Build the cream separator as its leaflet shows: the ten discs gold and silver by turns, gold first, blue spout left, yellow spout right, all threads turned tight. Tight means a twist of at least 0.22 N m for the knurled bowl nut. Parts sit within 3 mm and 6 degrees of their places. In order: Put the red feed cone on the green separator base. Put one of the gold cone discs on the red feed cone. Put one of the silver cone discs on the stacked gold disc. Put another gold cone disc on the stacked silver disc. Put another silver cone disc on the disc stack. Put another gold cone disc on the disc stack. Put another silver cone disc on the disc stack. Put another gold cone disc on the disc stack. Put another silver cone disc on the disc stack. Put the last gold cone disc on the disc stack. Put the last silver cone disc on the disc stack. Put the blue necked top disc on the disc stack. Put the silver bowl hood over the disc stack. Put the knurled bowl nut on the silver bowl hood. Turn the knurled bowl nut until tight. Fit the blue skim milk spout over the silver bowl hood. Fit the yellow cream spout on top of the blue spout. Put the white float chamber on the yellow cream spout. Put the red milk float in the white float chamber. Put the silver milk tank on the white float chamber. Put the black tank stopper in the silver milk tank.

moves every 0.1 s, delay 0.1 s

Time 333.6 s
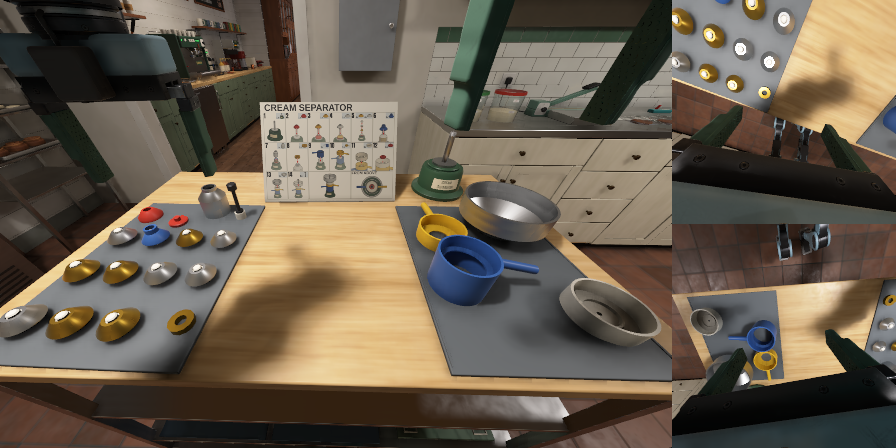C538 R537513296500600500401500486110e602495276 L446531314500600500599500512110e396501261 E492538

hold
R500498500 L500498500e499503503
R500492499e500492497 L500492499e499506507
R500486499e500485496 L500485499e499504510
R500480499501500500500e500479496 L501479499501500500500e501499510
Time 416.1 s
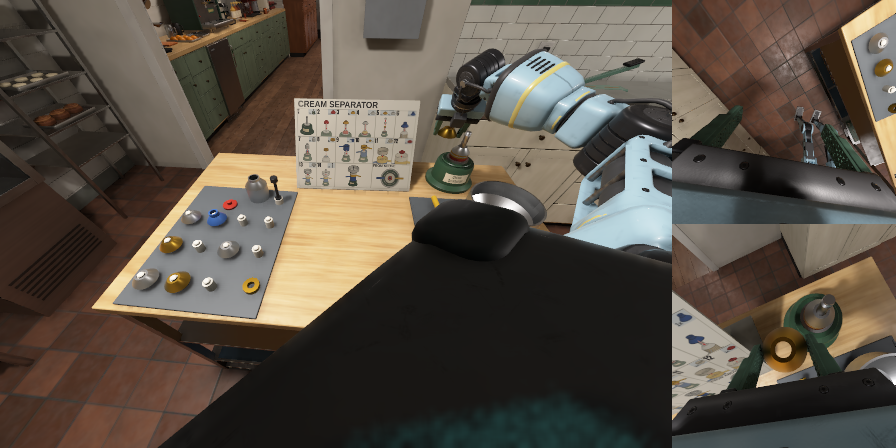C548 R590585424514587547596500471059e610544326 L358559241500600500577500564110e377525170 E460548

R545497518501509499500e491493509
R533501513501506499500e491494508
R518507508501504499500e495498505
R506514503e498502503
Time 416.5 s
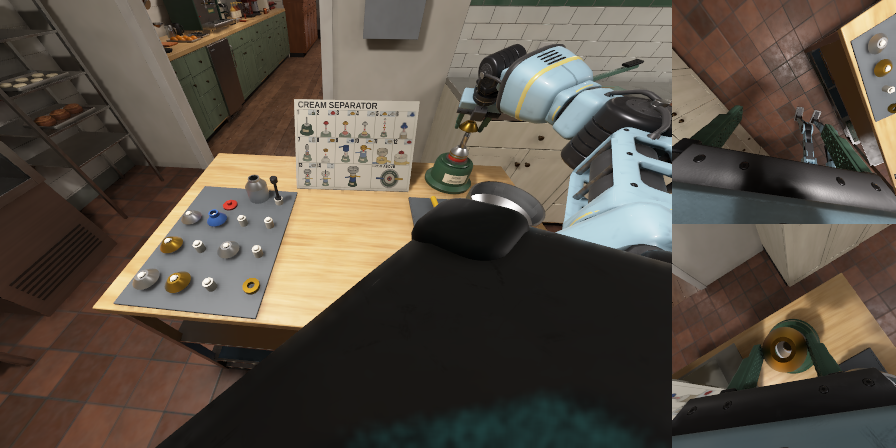C548 R608585432520587546591500459059e606543329 L357559242500600500577500564110e377525170 E460548

R501511502500500500500e499501501
R500507500
hold
hold
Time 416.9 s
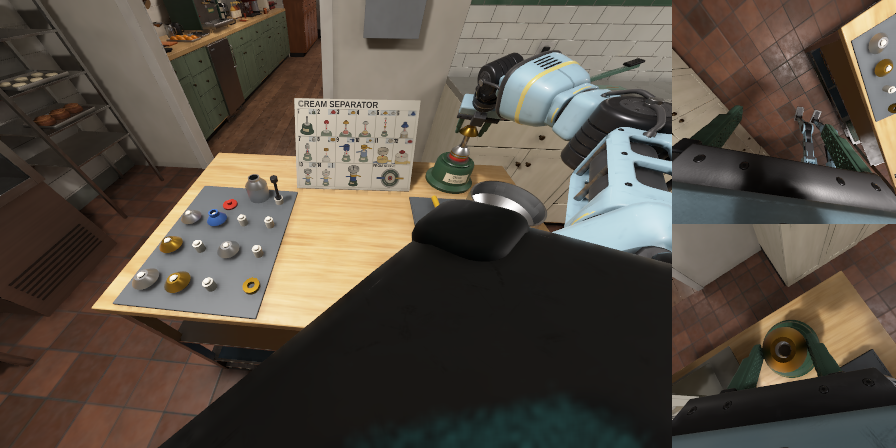C548 R609588432520587545591500459059e606543330 L358559241500600500577500564110e377525170 E460548

hold
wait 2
R500507500
R500515500
R500523499
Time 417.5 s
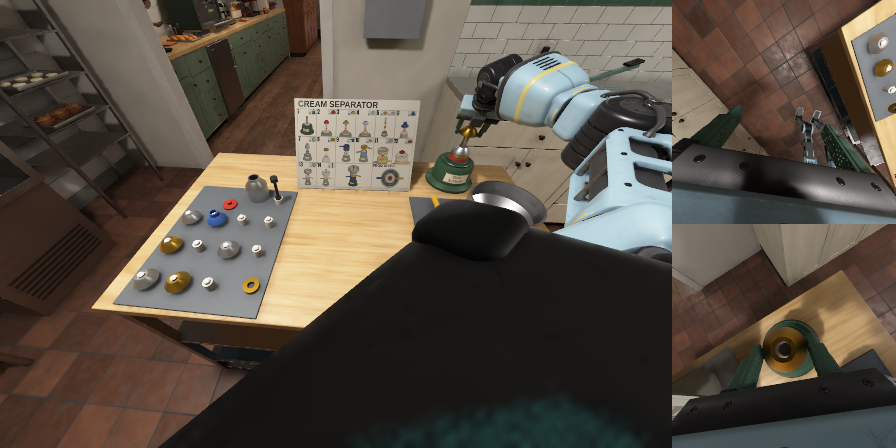C548 R609591432521587545591500459059e606543330 L358559241500600500577500564110e377525170 E460548

R500526499
R500523500
R500518500
R500512500
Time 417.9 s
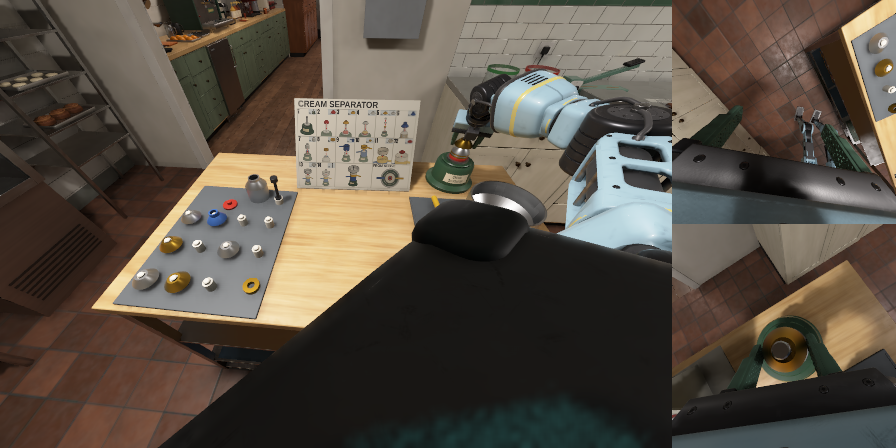C548 R609600431521587545591500459059e606545330 L358559241500600500577500564110e377525170 E460548

R500506500
R499502500
hold
R500500500
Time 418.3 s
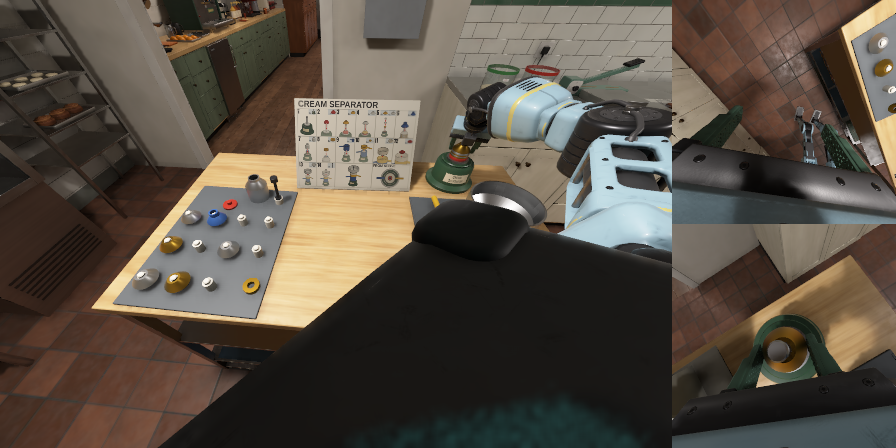C548 R609603432520587545591500459059e605545330 L358559241500600500577500564110e377525170 E460548

hold
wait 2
R500500500500500500513
hold
hold
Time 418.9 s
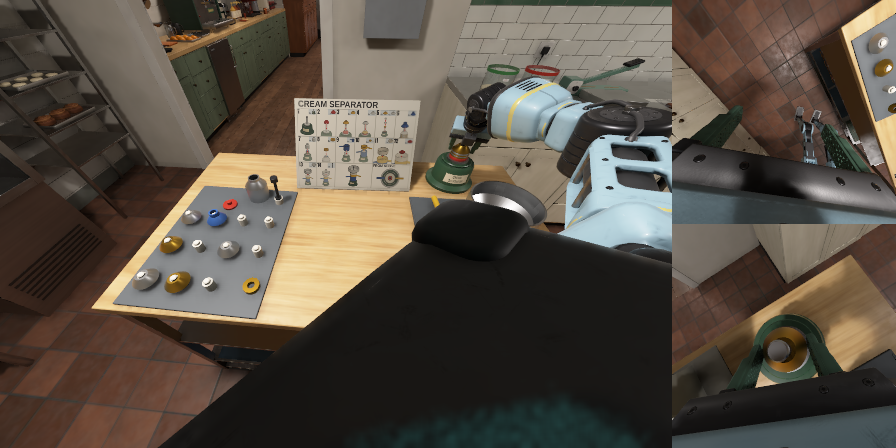C548 R609603432520587545591500459068e605545330 L358559241500600500577500564110e377525170 E460548

hold
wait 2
R500485500
R498469499500500500503
R491460496500499500500
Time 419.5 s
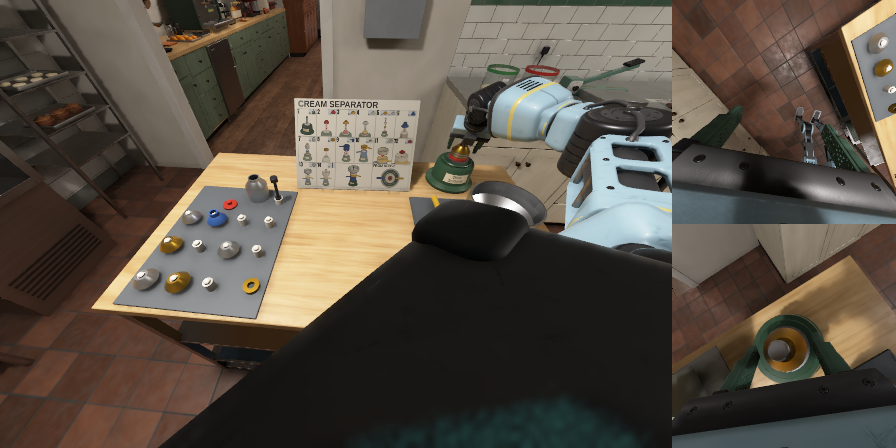C548 R609601431520587545591500459072e606545330 L358559241500600500577500564110e377525169 E460548

R482460492
R467470486500498500500
R454483480500496500500
R446497475500496500500
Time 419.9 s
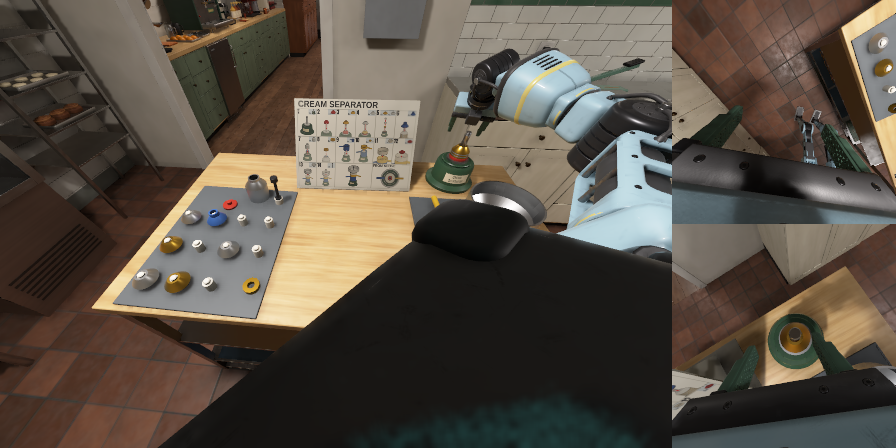C548 R601585428519587546592500461075e609543328 L358559241500600500577500564110e377525170 E460548

R441507473500495500500
R439513472499495500500
R439514472499495501500
R438514472500495501500
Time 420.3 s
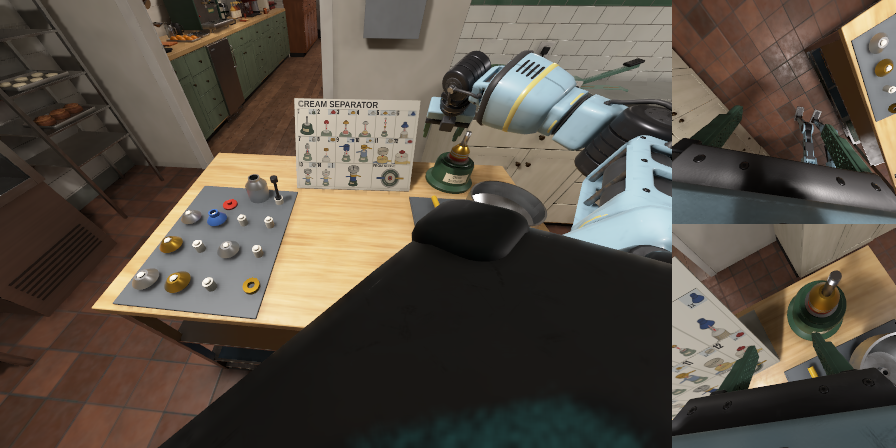C548 R577586416517586547594500467075e610544326 L358559241500600500577500564110e377525170 E460548

R439514472499495500500e487493512
R439513472499495500500e482490515
R439512472500495501500e477490517
R440514471499495501500
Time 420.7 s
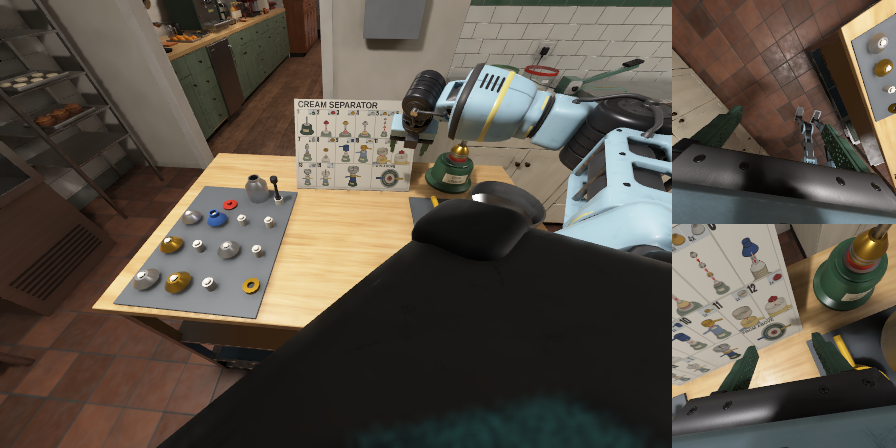C548 R547592403513586549597500475075e602541333 L358559241500600500577500564110e377526170 E460548

R440512472499495501500
R440512472499495500500
R440512472500495500500e460491519
R439512472500495500500e455491518
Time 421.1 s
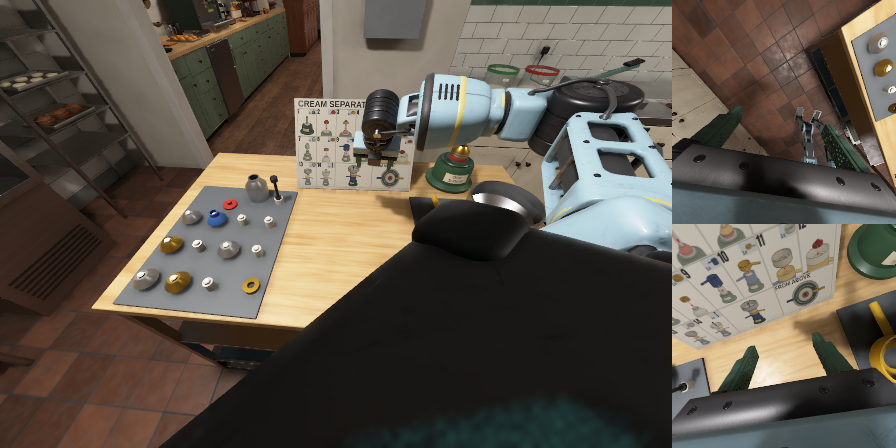C548 R524596392510587549598500481075e591539339 L358559241500600500577500564110e377525170 E460548

R440512472500495500500e451495516
R440513472499494501500e449498513
R440512473499495501500e447500510
R440512472500495500500e444503507
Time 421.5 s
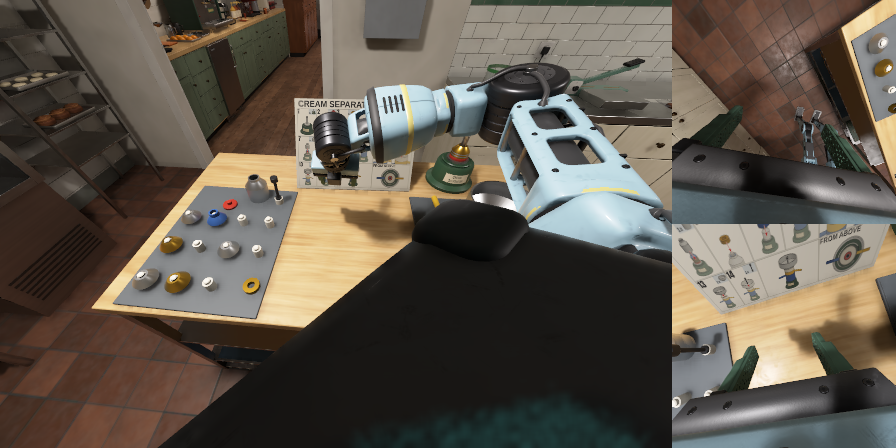C548 R498602380506587550599500489075e570536346 L358559241500600500577500564110e377525170 E460548

R440512472500495500500e442502502
R440511473500495501500
R440511472500495501500
R441513471500495500500
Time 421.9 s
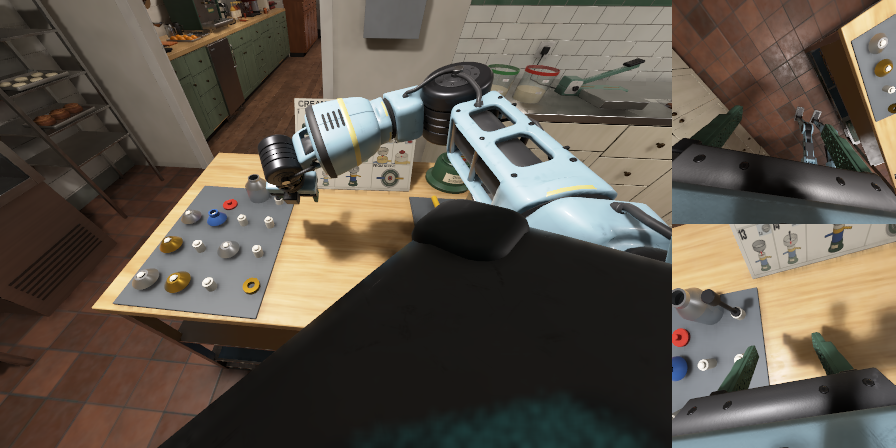C548 R472607368502587550600500495075e545538347 L358559241500600500577500564110e377525170 E460548

R440512472500494500500e443509485
R440512472500494500500e444509480
R441512473500495501500e446512476
R445512475501496501500
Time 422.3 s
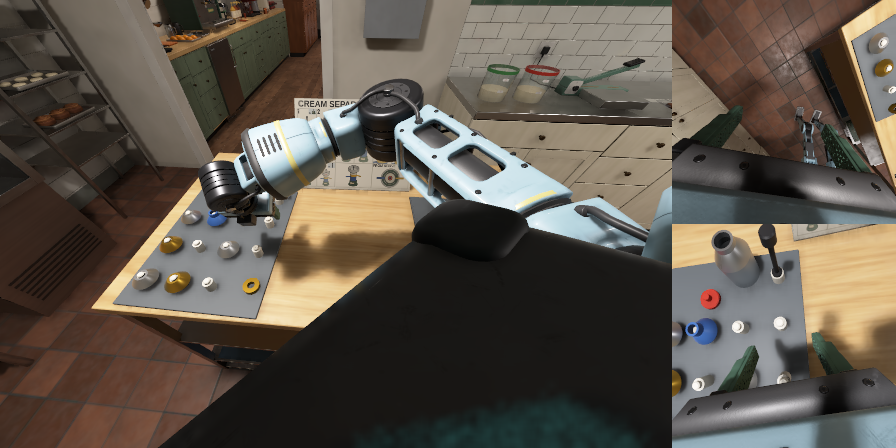C548 R446612355499587549600499503075e520542341 L358559241500600500577500564110e377525170 E460548

R452514478501496500500
R466515483500496500500
R479514490
R491511497
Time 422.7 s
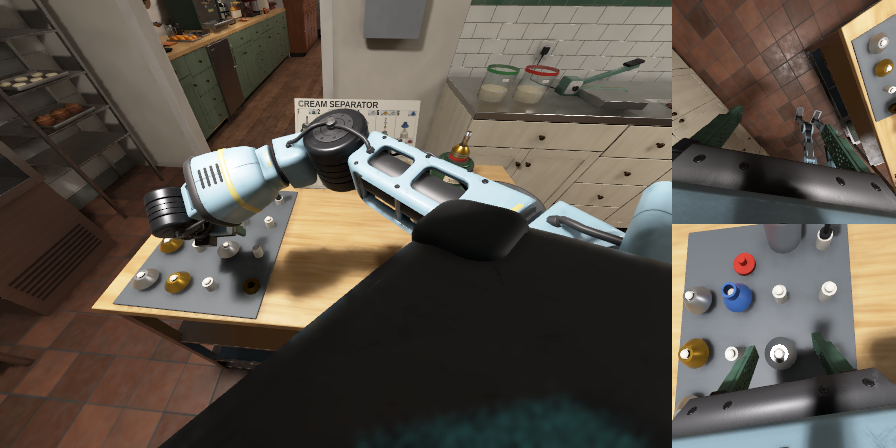C548 R426618345496587549600499509075e501549330 L358559241500600500577500564110e377525170 E460548

R498507500
hold
hold
hold
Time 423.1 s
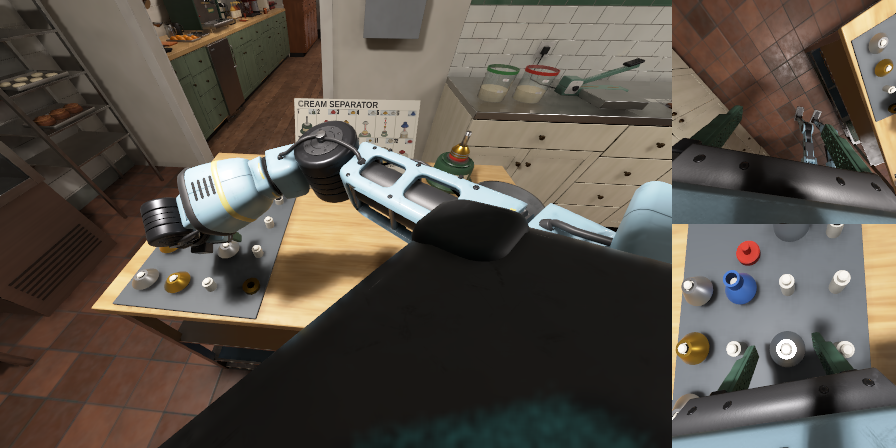C548 R423622344496587549600500510075e499551327 L358559241500600500577500564110e377525170 E460548

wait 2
R500510500
R500519500
R500521500
R500517501
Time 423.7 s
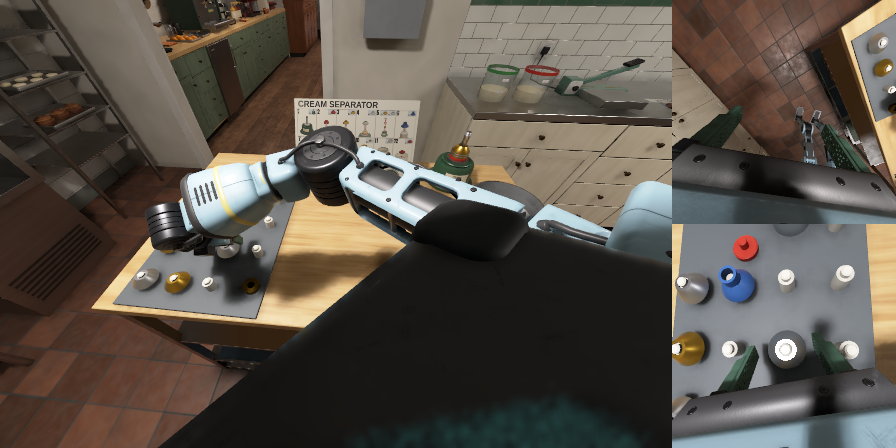C548 R423626344495587549600500510075e498554327 L358559241500600500577500564110e377525170 E460548

R500512500
R500507499500500500479
R500502500
hold
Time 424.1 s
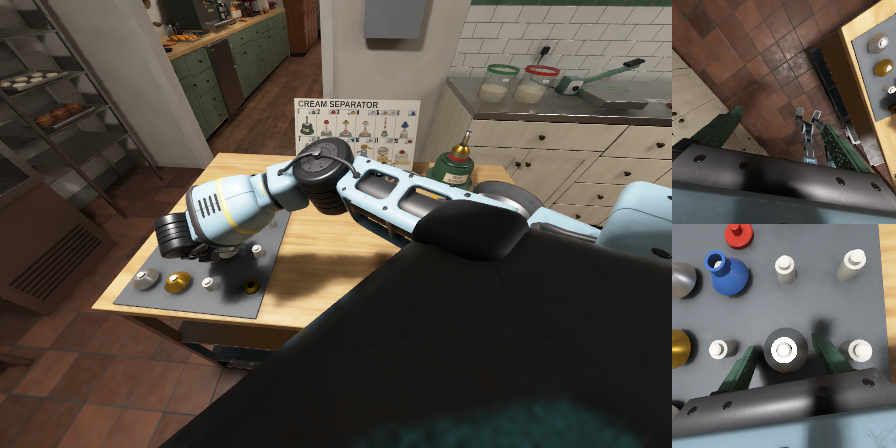C548 R423631344495587549600500509064e498557326 L358559241500600500577500564110e377525170 E460548

hold
hold
R500500500500500500495
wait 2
R500487500
R501475501
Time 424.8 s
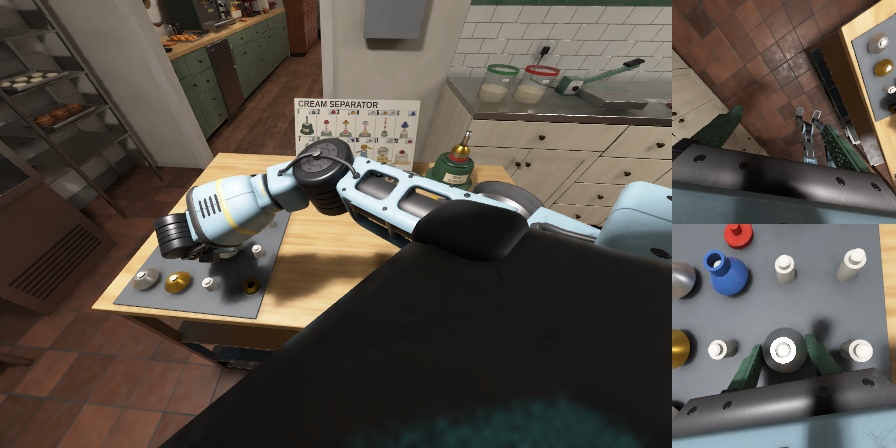C548 R423631344496587549600500510058e498557326 L358559241500600500577500564110e377525170 E460548

R508471504
R518476509500501500500
R535478517500503500500e530479524
R551481524500505500500
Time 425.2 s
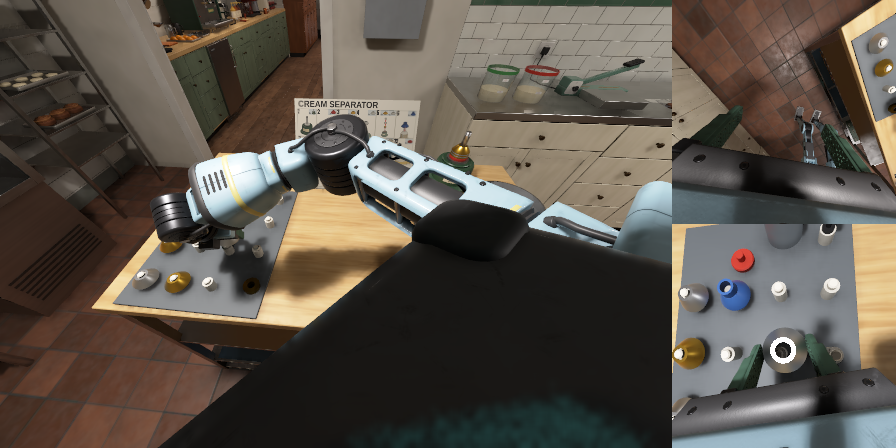C548 R429619347495587550600500509058e503550331 L358559241500600500577500564110e377525170 E460548

R560484528499505500500
R563487529499505500500
R563488530500506499500e557485520
R563488530500506499500
